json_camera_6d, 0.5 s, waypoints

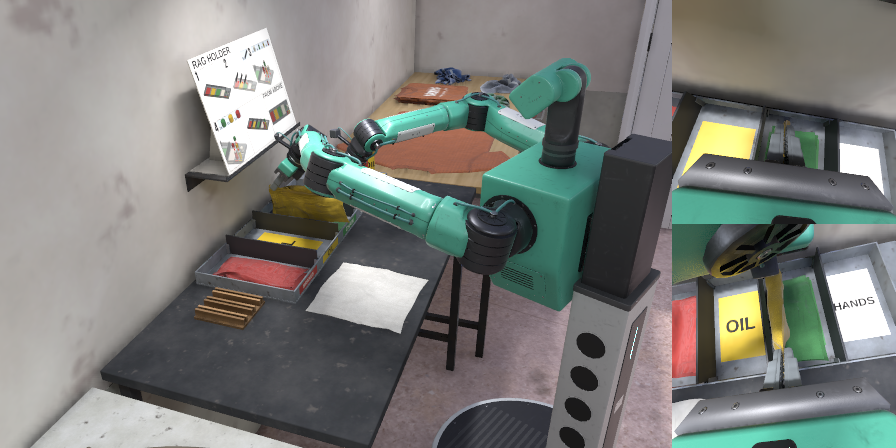R -3 -107 1819, -46 68 57, 36 -45 82, 3. L -189 -119 1891, -56 60 57, 35 -45 82, 3. Base. Camera 922, -3 -88 -47
{"right": {"position": [-0.003, -0.107, 1.819], "rotation": [-0.809, -0.586, 0.037, 0.361, -0.446, 0.819], "gripper": 0.003}, "left": {"position": [-0.189, -0.119, 1.891], "rotation": [-0.749, -0.662, -0.036, 0.354, -0.446, 0.822], "gripper": 0.003}, "base": [0.000, 0.000, 0.000]}

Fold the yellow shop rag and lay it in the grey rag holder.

{"right": {"position": [-0.033, -0.078, 1.808], "rotation": [-0.818, -0.573, 0.051, 0.361, -0.443, 0.821], "gripper": 0.004}, "left": {"position": [-0.220, -0.102, 1.875], "rotation": [-0.754, -0.656, -0.032, 0.355, -0.448, 0.820], "gripper": 0.004}, "base": [0.000, 0.000, 0.000]}
